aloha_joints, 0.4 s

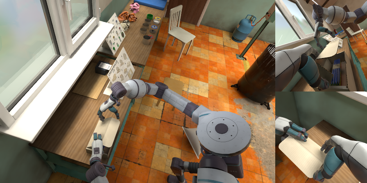R joints 110 34 -52 95 74 -96 40, 792 -86 207, -35 14 -93, 91 28 -30, 90, tips 22 3 153, 30 113 154, 6 113 154. L joints 117 57 -85 102 124 -26 -43, 802 100 146, 24 -47 -85, -39 75 -53, 90, tips 22 -3 153, 30 -113 154, 6 -112 154. Torso joints 269. Base. Camera 565 531 1328, 7 -64 -77, -95 -27 13
[2.046, 0.990, -1.487, 1.788, 2.171, -0.448, -0.755, 0.76, 0.022, -0.003, 0.153, 0.030, -0.113, 0.154, 0.006, -0.112, 0.154, 1.914, 0.595, -0.901, 1.651, 1.294, -1.679, 0.707, 0.75, 0.022, 0.003, 0.153, 0.030, 0.113, 0.154, 0.006, 0.113, 0.154, 0.269, 0.000, 0.000, 0.000]

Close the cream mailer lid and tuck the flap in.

[2.047, 0.991, -1.486, 1.789, 2.172, -0.450, -0.756, 0.74, 0.022, -0.002, 0.153, 0.031, -0.110, 0.155, 0.006, -0.113, 0.154, 2.029, 0.494, -1.060, 1.624, 1.161, -1.831, 0.940, 0.75, 0.022, 0.003, 0.153, 0.030, 0.113, 0.154, 0.006, 0.113, 0.154, 0.269, 0.000, 0.000, 0.000]
